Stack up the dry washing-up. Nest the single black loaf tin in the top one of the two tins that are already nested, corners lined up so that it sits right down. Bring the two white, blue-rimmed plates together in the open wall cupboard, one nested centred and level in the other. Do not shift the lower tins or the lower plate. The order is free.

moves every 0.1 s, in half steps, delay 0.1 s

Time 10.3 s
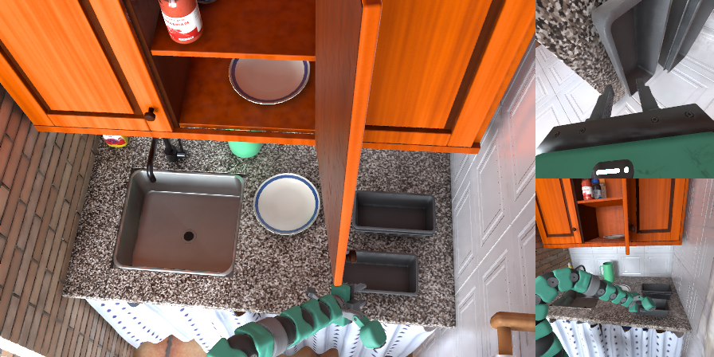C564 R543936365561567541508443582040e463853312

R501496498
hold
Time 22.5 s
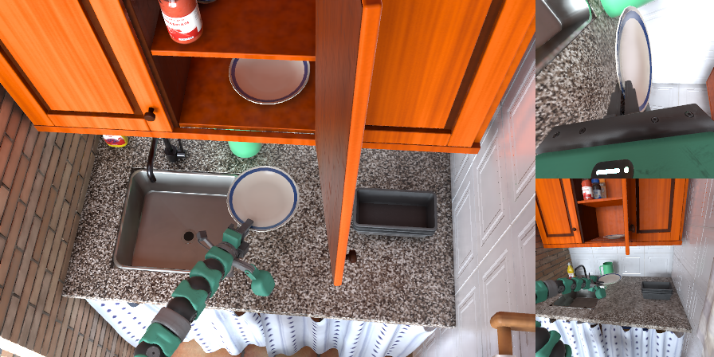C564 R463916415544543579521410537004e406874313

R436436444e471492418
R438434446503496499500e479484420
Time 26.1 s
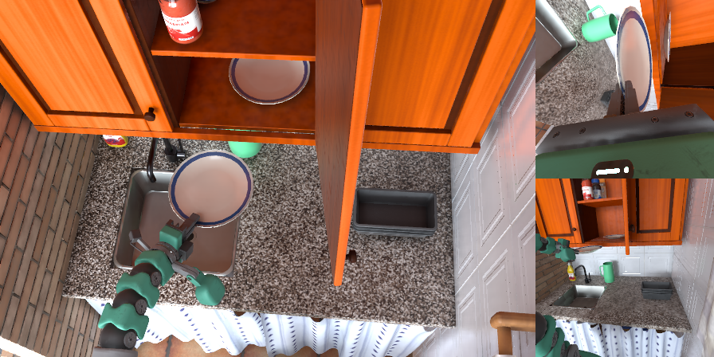C564 R437846392540542581518409538004e399822279

R498454499e497464501
R498456499e498466499
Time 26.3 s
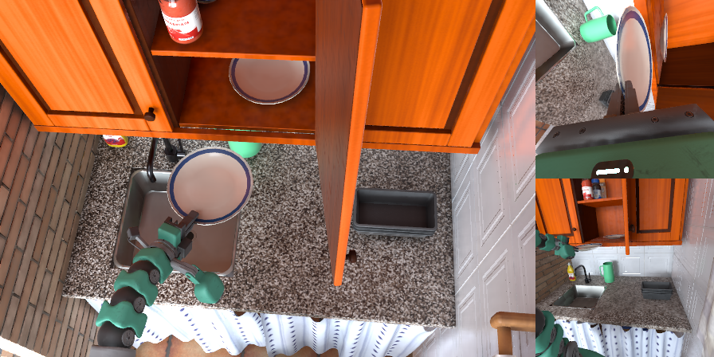C564 R437842393540542581518409538004e399817279

R501460498e498468499
R501460498e497468501
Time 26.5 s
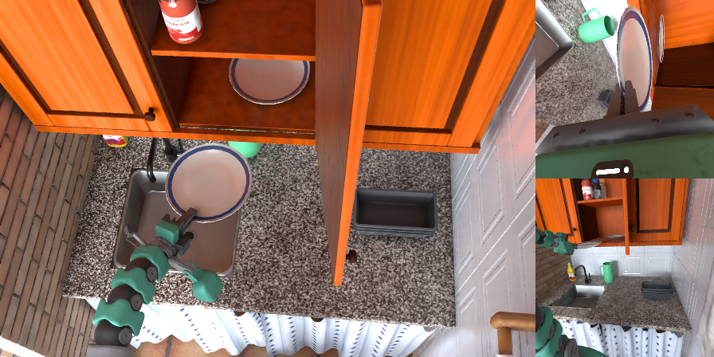C564 R437838392540542581518409538004e399813279

R501460498e496468499
R500454500e497464501
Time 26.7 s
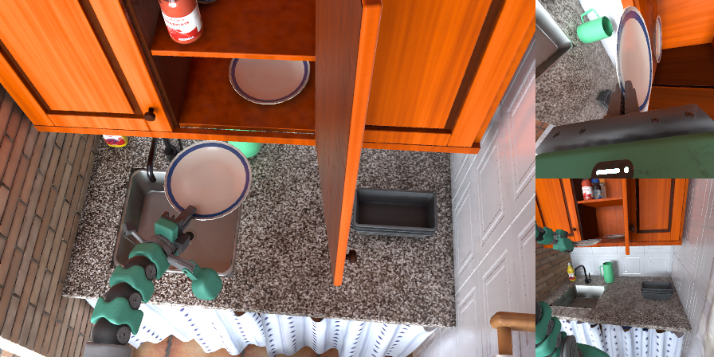C564 R437834392540542581518409538004e399809279

R500456500e497464501
R498454499e498464499
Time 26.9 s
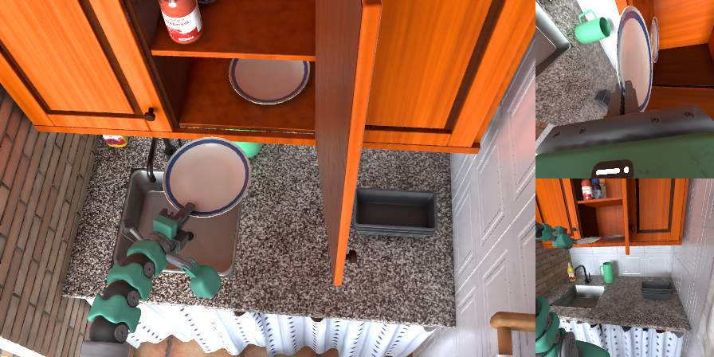C564 R437829393540542581518409538004e399805279

R501460498e498468499
R501460498e497468501
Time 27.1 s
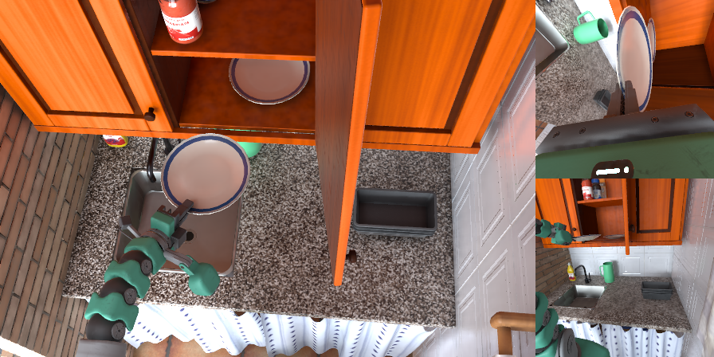C564 R437825392540542581518409538004e399801279

R500458500e496468499
R498460499e496466499
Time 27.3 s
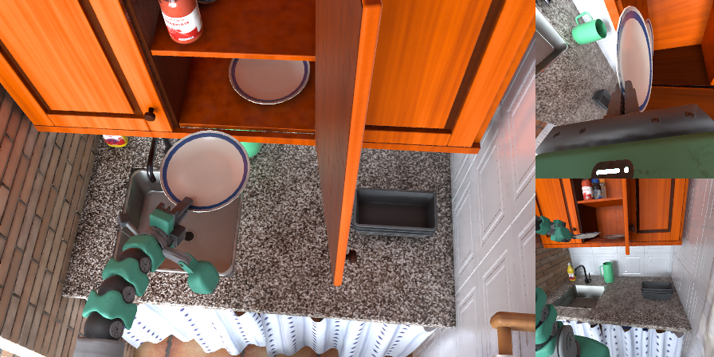C564 R437821392540542581518409538004e399797279

R498470499e496472499
R498480499e497482501
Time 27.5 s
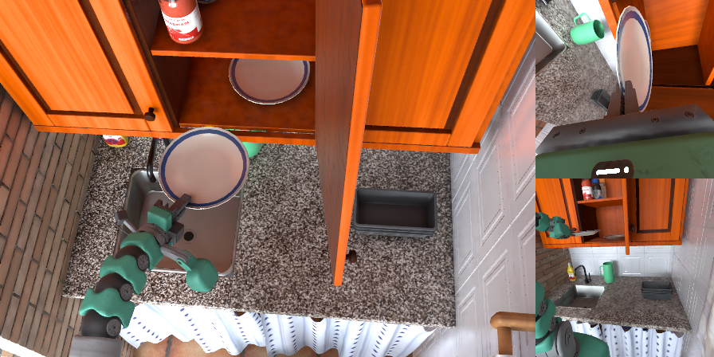C564 R437818392540542581518409538004e399793279

R498486499e498494499
Re498502499
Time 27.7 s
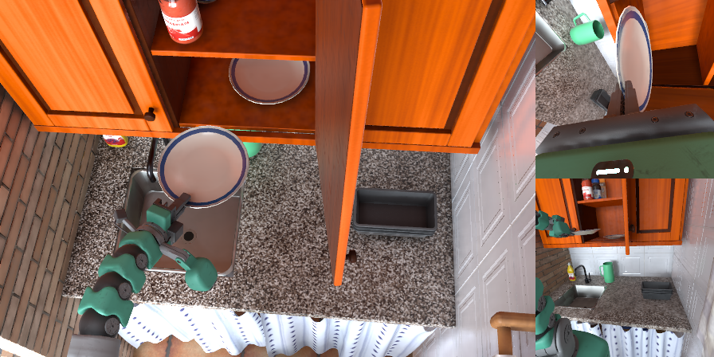C564 R437817392540542581518409538004e399790279

hold
hold
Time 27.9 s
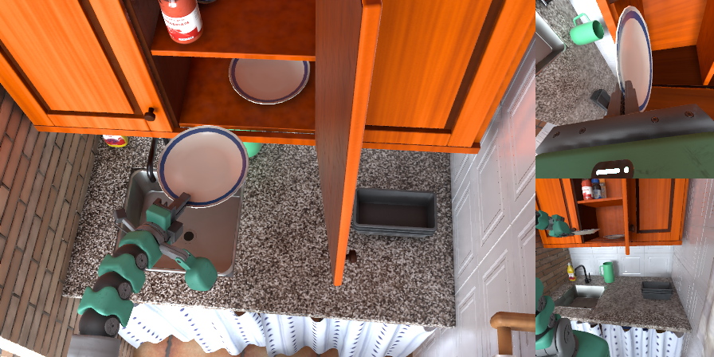C564 R437816392540542581518409538004e399790279

R503494502
R513492521504500501500
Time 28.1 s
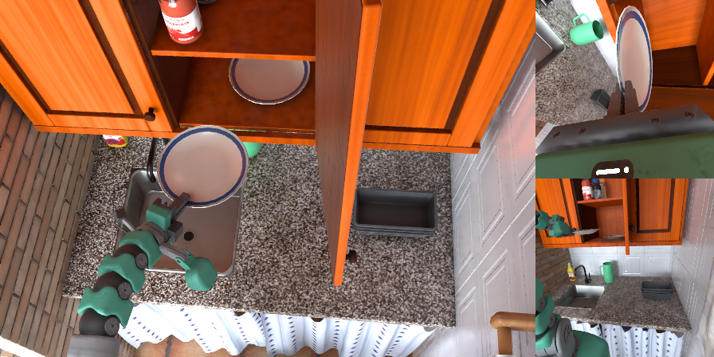C564 R437816393540542581518409538004e399790279

R523492545
R534492571e521474572
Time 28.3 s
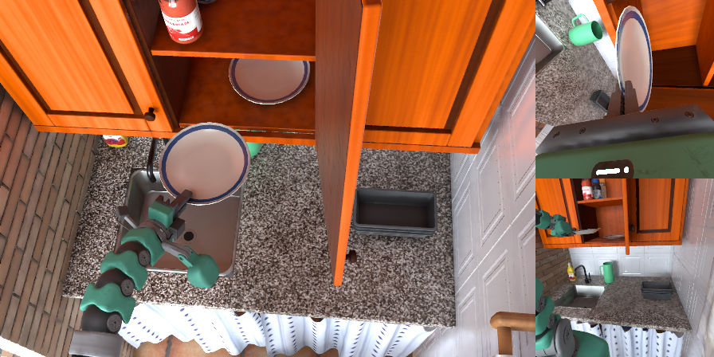C564 R438816395540542582519409537004e399789281

R541492589e527474591
R547494595e531482601
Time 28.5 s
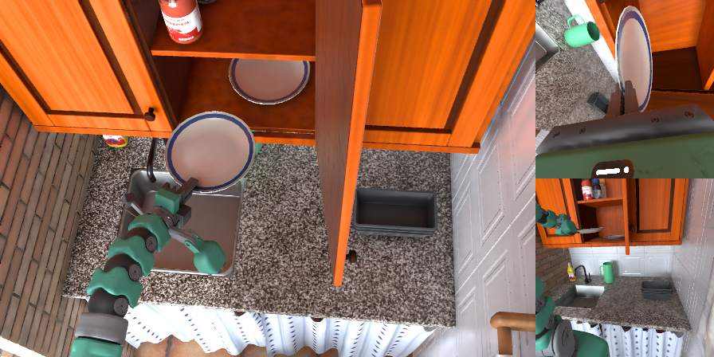C564 R442815404540542582519409538004e401786288

R547492595504500501500e532490599
R547492595e537494595
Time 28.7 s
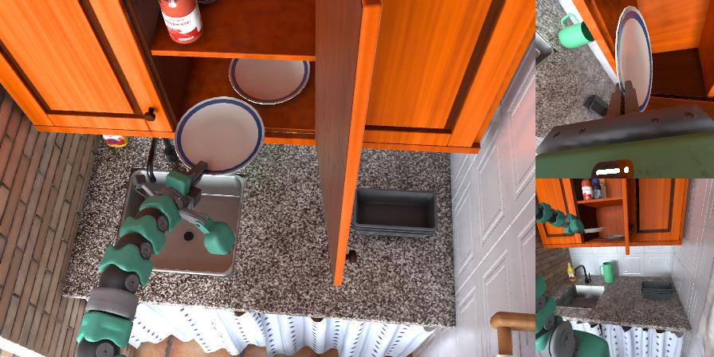C564 R447815414540542581519409538004e405783299

R547492595e541498596
R546492596506502499500
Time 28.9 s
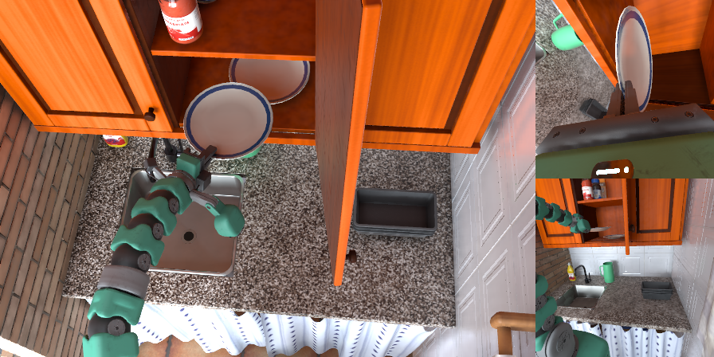C564 R452815425540542581519409538004e409782310

R547490595
R547490595504500501500
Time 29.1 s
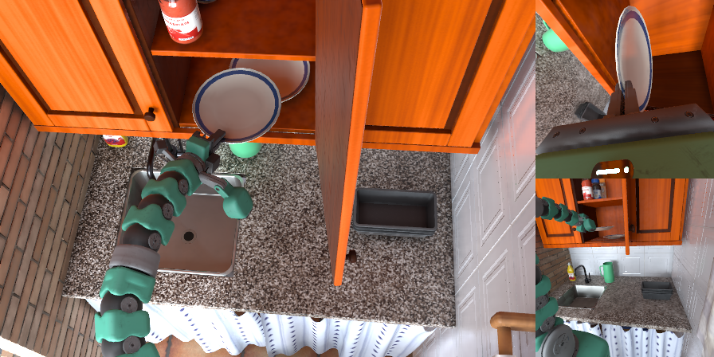C564 R457814435541542581520409537004e414782320

R545492594
R546492592
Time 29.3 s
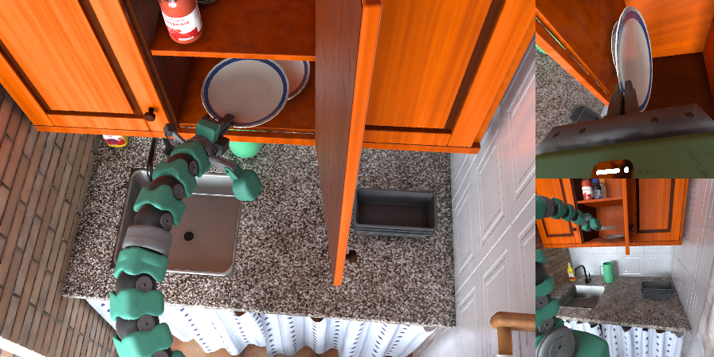C564 R462814445540542581520409537004e420783330

R544492588
R535492572507500500500
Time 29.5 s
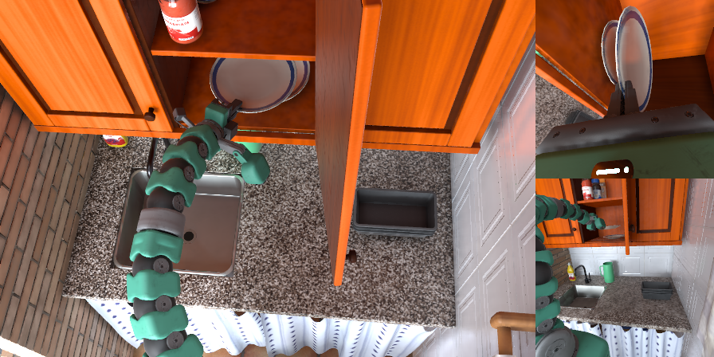C564 R466814453541543581520410537004e427785340

R524494550
R511494522
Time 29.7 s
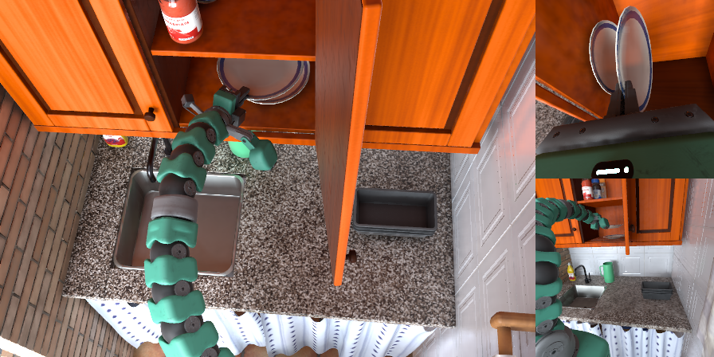C564 R470813463541542581521409536004e434787348

hold
R499494497
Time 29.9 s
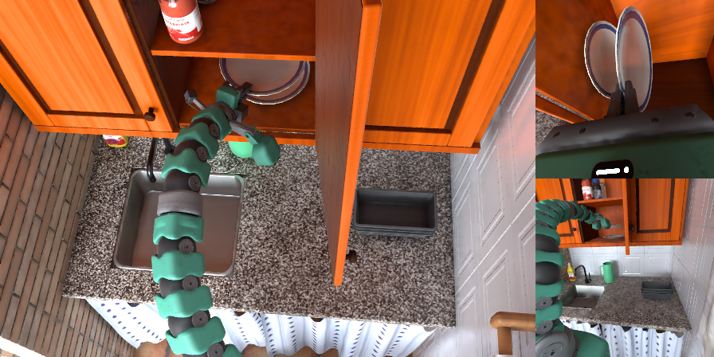C564 R472813465540541582521409536004e437789351

hold
R500498500
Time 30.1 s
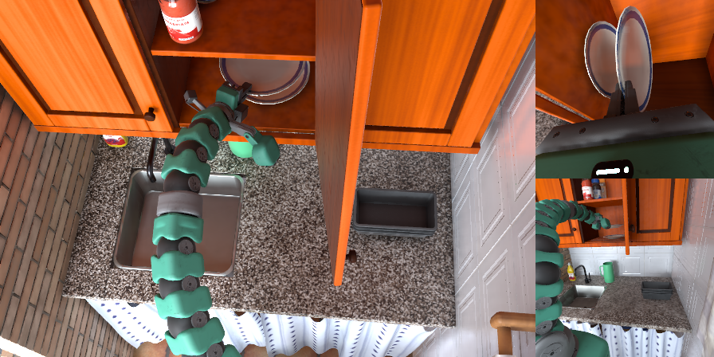C564 R471813464540541582521409536004e437789351

R501512503497500501500
R503530507492500504500
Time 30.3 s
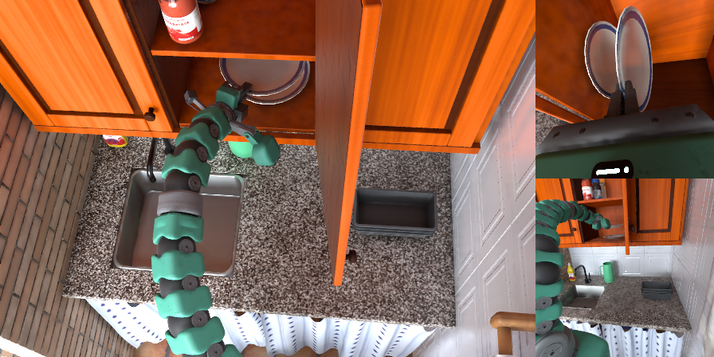C564 R471814465540542582521409536004e437789351

R505550513491498506500
R504562515491498506500
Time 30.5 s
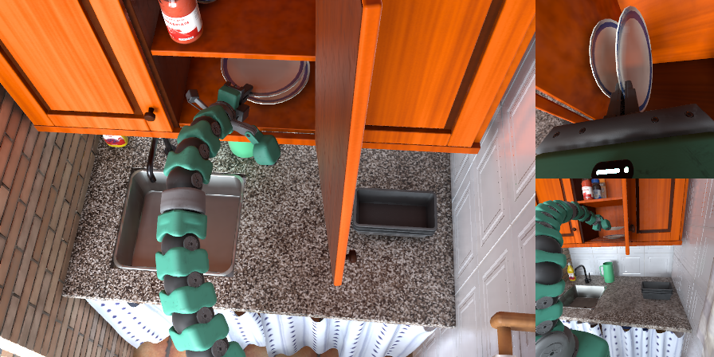C564 R472818466539546580523411540004e439790353

R502556508493500503500
R501540503
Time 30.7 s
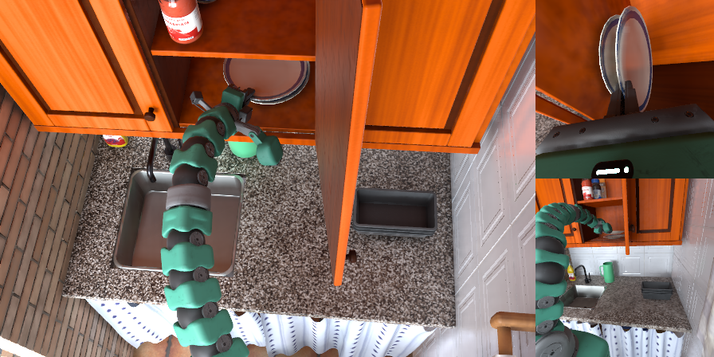C564 R472826468537551578525414544004e441792356

R497524498
R499514497
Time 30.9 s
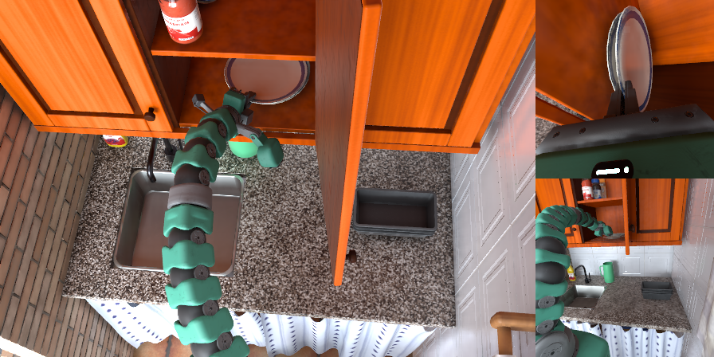C564 R472830468537551578525414545004e441794357

R501504498
hold
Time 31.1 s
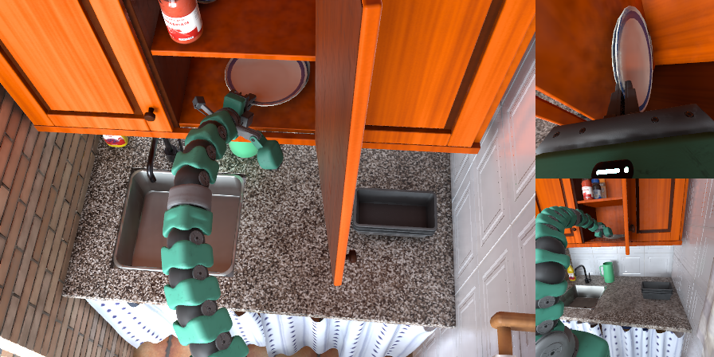C564 R472832468538551577525414545004e440795357

hold
hold
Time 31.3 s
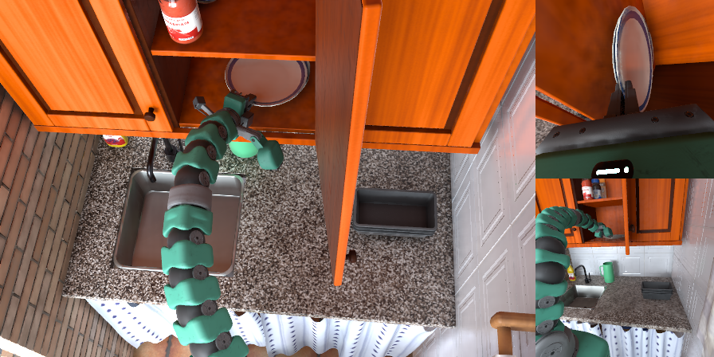C564 R472832468538551577525414545004e440795357

hold
hold
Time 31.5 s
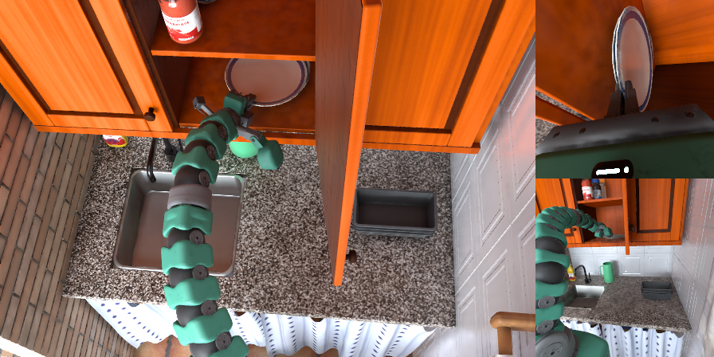C564 R472832468538551577525414545004e440795357

hold
R501494496
